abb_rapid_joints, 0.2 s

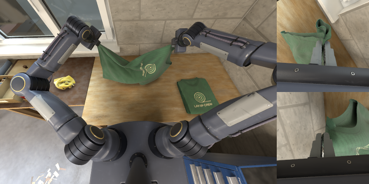R joints 36 21 51 98 -66 38 -49, 594 -249 1177, 70 0 -71, -71 0 -70, 3. L joints 40 61 96 86 -103 83 93, 632 231 1173, 64 1 -77, 59 -63 49, 4. Torso joints 588. Base. Head -2 61. Camera 39 -3 1584, 48 -2 -88, -4 -100 0
T_ROB_R: MoveAbsJ [36.5,21.4,51.1,98.3,-65.9,38.0,-48.6], vmax, fine, tool0;
T_ROB_R: g_MoveTo 3.1;
T_ROB_L: MoveAbsJ [40.4,61.1,96.4,86.5,-103.4,83.1,92.9], vmax, fine, tool0;
T_ROB_L: g_MoveTo 4.3;
Set_torso [588.4];
Set_base [0.0,0.0,0.0];
Set_head [-2.4,60.9];

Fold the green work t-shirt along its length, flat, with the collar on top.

T_ROB_R: MoveAbsJ [36.3,22.9,51.0,93.8,-66.3,37.4,-51.1], vmax, fine, tool0;
T_ROB_R: g_MoveTo 0.0;
T_ROB_L: MoveAbsJ [41.9,61.0,99.0,84.5,-105.1,81.2,96.4], vmax, fine, tool0;
T_ROB_L: g_MoveTo 0.0;
Set_base [0.0,0.1,0.0];
Set_head [-2.5,60.9];
